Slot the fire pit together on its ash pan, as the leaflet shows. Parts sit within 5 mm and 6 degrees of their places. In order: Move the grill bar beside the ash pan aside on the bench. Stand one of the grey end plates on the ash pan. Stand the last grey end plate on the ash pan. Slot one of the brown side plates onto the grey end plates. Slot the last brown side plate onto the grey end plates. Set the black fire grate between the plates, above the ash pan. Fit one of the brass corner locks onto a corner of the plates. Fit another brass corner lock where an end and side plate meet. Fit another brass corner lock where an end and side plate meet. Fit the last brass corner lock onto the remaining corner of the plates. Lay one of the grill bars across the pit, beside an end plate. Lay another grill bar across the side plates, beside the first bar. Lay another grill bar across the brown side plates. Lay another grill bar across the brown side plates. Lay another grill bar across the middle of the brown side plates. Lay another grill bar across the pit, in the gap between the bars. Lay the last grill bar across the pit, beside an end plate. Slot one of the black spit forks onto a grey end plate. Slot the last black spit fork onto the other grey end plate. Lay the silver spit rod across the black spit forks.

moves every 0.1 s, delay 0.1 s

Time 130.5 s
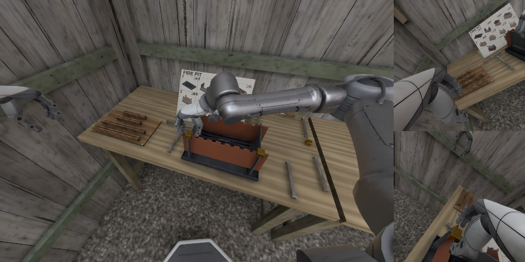C546 R496606349498600499406498535046t513519634i525582635m507582635r489582632e609554327 L385579335500600500480500402039t514477634i525422636m506422635r489420631e355520224

R515465501500502500500
R527471503500503500500
R542487507500505500500e530485478
R551499510500506500500e536490472
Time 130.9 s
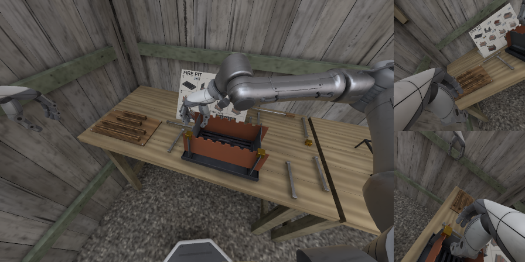C546 R504594350498600499408498539046t514520634i525582635m507582635r489582632e614545323 L385579335500600500480500402039t514477634i525422636m506422635r489420631e355520224

R554504510500506499500
R553506510500506499500
R552506509500507499500
R552506509500507500500
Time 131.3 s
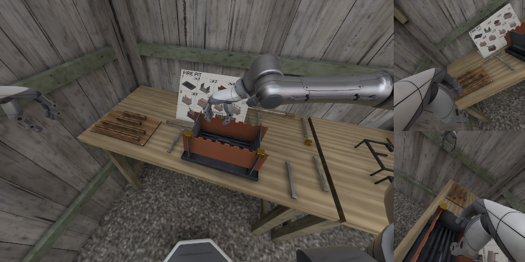C546 R526596355498600500412498547046t514520634i525582635m507582635r489582632e629542310 L384579335500600500480500402039t514477634i525422636m506422635r489420631e354520224

R552506509500506500500
R552506510500506499500
R552506510500507499500
R552506510500507499500e515490472
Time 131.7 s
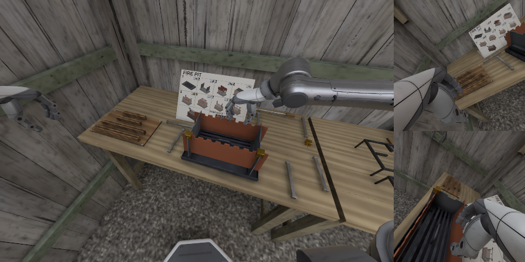C546 R548599359498600500417498555046t514520634i525582635m507582635r489582632e641540295 L384579335500600500480500402039t514477634i525422636m506422635r489420631e354520225

R552506510500507499500
R552506510500506499500
R552506510500506499500
R552506510500507499500
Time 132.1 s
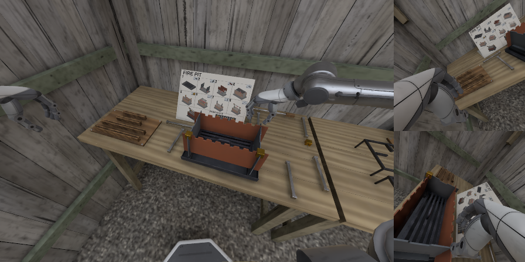C546 R571602364499600500422499563046t514520634i525582635m507582635r489582632e647537283 L384579335500600500480500402039t514477634i525422636m506422635r489420631e354520225

R552506509500507499500
R552506509500507499500
R552506510500506499500
R552506510500506499500
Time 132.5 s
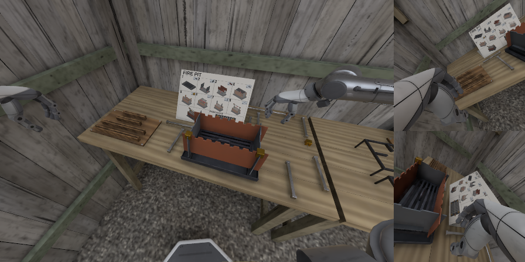C546 R593605368499600500429499571046t514520634i525582635m507582635r489582632e650535275 L384579335500600500480500402039t514477634i525422636m506422635r489420631e354520225

R551505510500507500500
R552505509500507499500
R552506509501506499500e500499500
R550510509500506499500
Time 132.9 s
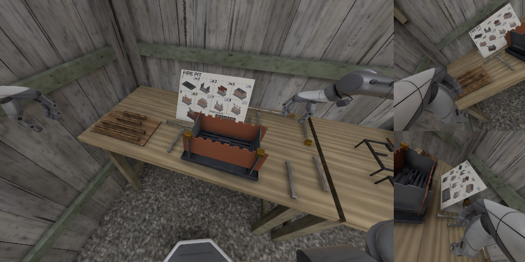C546 R615608372499600500436500577046t514520634i525582635m507582635r489582632e651535271 L384579335500600500480500402039t514477634i525422636m506422635r489420631e354520225

R548515510500506499500
R540524507500505499500
R529532505500504499500
R516533502500503499500
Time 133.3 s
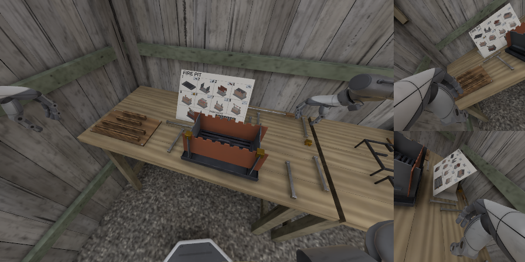C546 R634616376499600500442500582046t514520634i525582635m507582635r489582632e651538273 L384579335500600500480500402039t514477634i525422636m506422635r489420631e354520225

R507528500
R501517499
R499507499
hold
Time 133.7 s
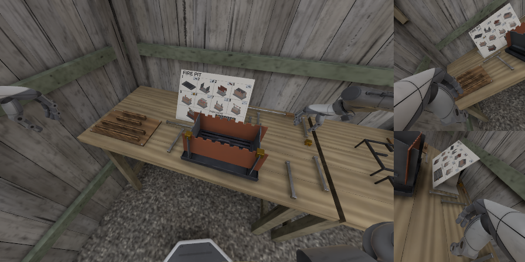C546 R637627376500600500444500583046t514520634i525582635m507582635r489582632e650543276 L384579335500600500480500402039t514477634i525422636m506422635r489420631e354520225

hold
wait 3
R499498499
hold
hold
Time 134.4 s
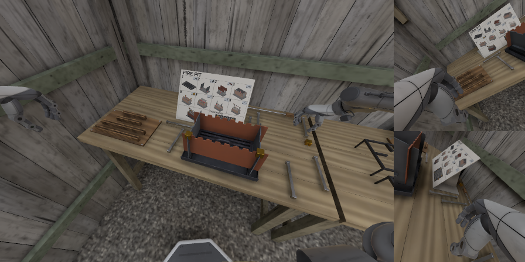C546 R637627377500600500444500583046t514520634i525582635m507582635r489582632e650543276 L384579335500600500480500402039t514477634i525422636m506422635r489420631e354520225

R499499499
hold
R500499499
R503500498500504500500
R507501496500508500500
R511502495501512500500
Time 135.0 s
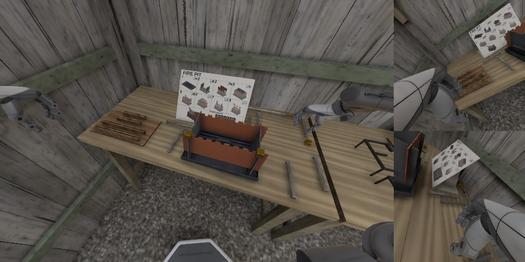C546 R638627376500600500446500584046t514520634i525582635m507582635r489582632e651543276 L384579335500600500480500402039t514477634i525422636m506422635r489420631e354520225

R514503494501516500500
R515503494500518500500
R516503494500519500500
R516504494500519500500
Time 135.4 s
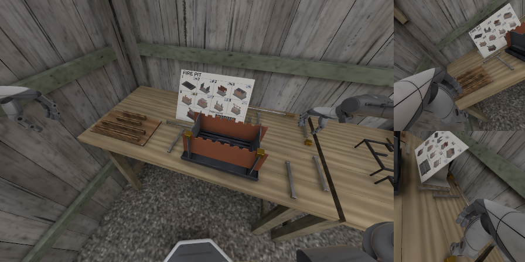C546 R643628375500600500465500594046t514520634i525582635m507582635r489582632e652541272 L384579335500600500480500402039t514477634i525422636m506422635r489420631e354520225

R515504494501519500500
R516503494501519500500
R516505494500518500500
R514514495500517500500
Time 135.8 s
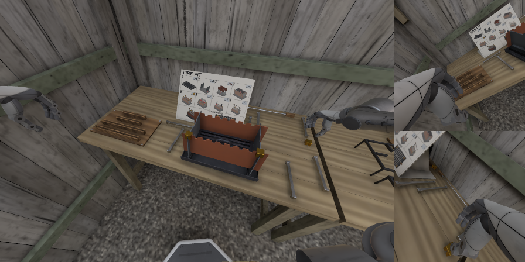C546 R650630372500600500493500600046t514520634i525582635m507582635r489582632e653540268 L384579335500600500480500402039t514477634i525422636m506422635r489420631e354520225

R512522495500515500500
R507524497501509500500
R503521498
R500513498
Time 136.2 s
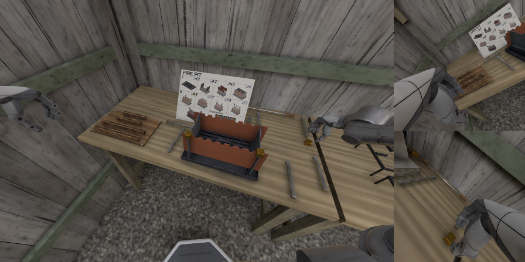C546 R655638371500600500513500599046t514520634i525582635m507582635r489582632e653545268 L384579335500600500480500402039t514477634i525422636m506422635r489420631e354520225

hold
hold
hold
R500499500500504500500e499500503
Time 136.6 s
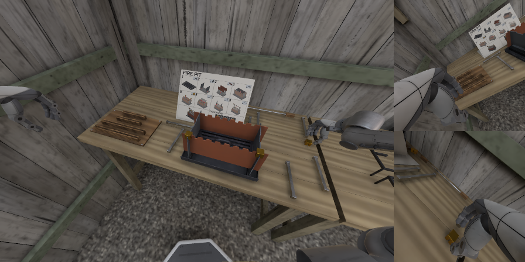C546 R655642371500600500513500599046t513520634i525582635m507582635r489582632e653547269 L384579335500600500480500402039t514477634i525422636m506422635r489420631e354520225

R501499500500507500500
R501499500500509500500
R501499500500512500500
R501499500500512500500
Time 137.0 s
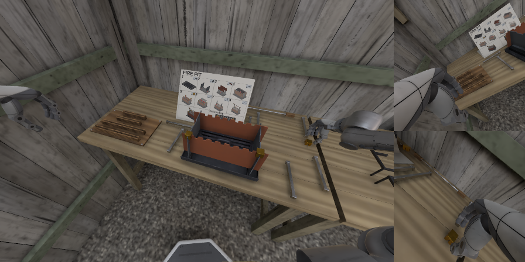C546 R656642371500600500522500598046t514520634i525582635m507582635r489582632e653547269 L384579335500600500480500402039t514477634i525422636m506422635r489420631e354520225

R501499500500511500500
R501499500500509499500
R500499500500507499500
R500499499500504500500
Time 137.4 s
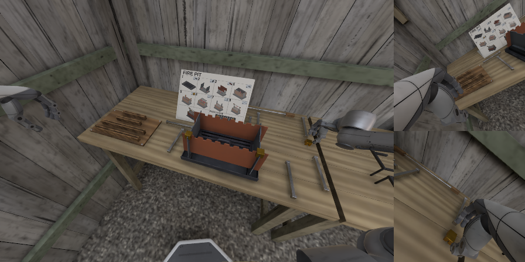C546 R656642371500600500538500593046t514520634i525582635m507582635r489582632e653549269 L384579335500600500480500402039t514477634i525422636m506422635r489420631e354520225

hold
R500499499
hold
R500501499t500501500i500499500m499498500r500498500
R499509498500502500500t501505500i500495500m499495500r500494500
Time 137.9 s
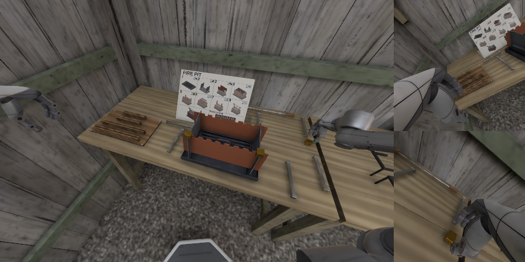C546 R656642372500600500541500591046t514520634i525582635m507582635r489582632e653549270 L384579335500600500480500402039t514477634i525422636m506422635r489420631e354520225

R499518498500505500500t501508500i500492500m500491500r500491500
R499521499t502510500i500490500m500490500r500490500
R500519500t502510500i500490500m500495500r500494500
R500511499t500503500i500496500m500495500r500495500
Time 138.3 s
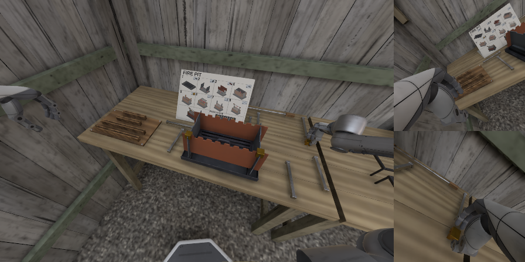C546 R656648371500600500545500589030t515527634i525574635m506573635r489573632e653554271 L384579335500600500480500402039t514477634i525422636m506422635r489420631e354520225

Rt500499500m500501500
Rt500508498i499495499m500497499r500495500
Rt502520494i498490497m500495498
Rt502525491i498486495m500492497
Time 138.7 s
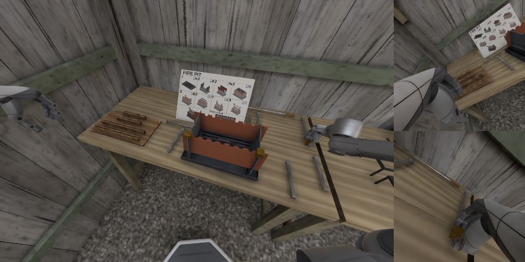C546 R656651371500600500545500589024t515530634i525570635m506571635r489568632e653556272 L384579335500600500480500402039t514477634i525422636m506422635r489420631e354520225

Rt502522492
Rt501520493i499486495m500491497r500499500
Rt501519494i499486496
Rt501519494
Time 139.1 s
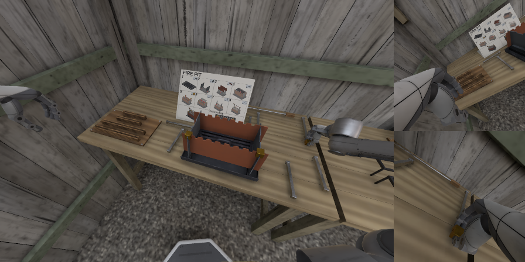C546 R656651371500600500545500589020t516533633i525569635m507570635r489565632e653556272 L384579335500600500480500402039t514477634i525422636m506422635r489420631e354520225

Rt501518494i498488496m499492497
R500497499t501516496i498489497m499493498
R500487499t500515496i498490497
R499475499t500515496i499490497m500494498
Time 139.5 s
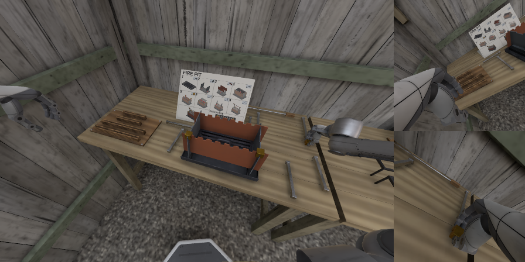C546 R656651371500600500545500589021t516532633i525569635m506570635r489565632e653556272 L384579335500600500480500402039t514477634i525422636m506422635r489420631e354520225

R496461499500499500500t500514496i499491497
R491452500500497500500t500513496m500495498
R479451501500493500500t500513497i499492498
R467456501500490500500t500512497
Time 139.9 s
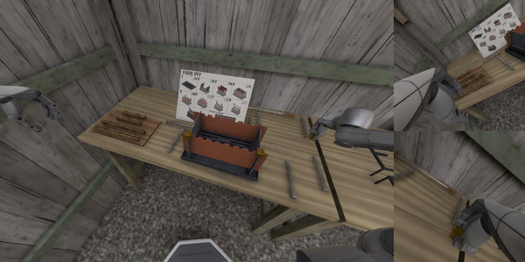C546 R655637372500600500543500590021t516532634i525569635m507569635r489564632e653547268 L384578335500600500480500402039t514477634i525422636m506422635r489420631e354520225

R457467502500486500500t500513496e498484500
R450477503500483500500t500513496i499493498
R446484504500482500500t500512497
R445487503500482501500t500512497
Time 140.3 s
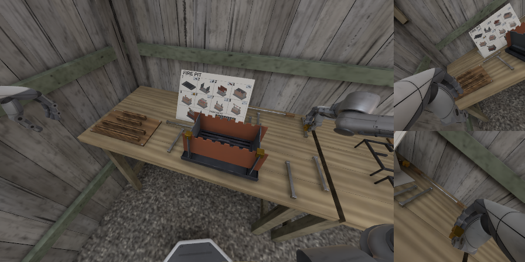C546 R638622373500600501525499597021t515532634i525569635m507569635r489564632e653540267 L384579335500600500480500402039t514477634i525422636m506422635r489420631e354520225

R444487503500482501500t500512497
R444486504500482501500t500513497
R445486503500482500500t500513497
R445486503500482500500t500512497e492501522
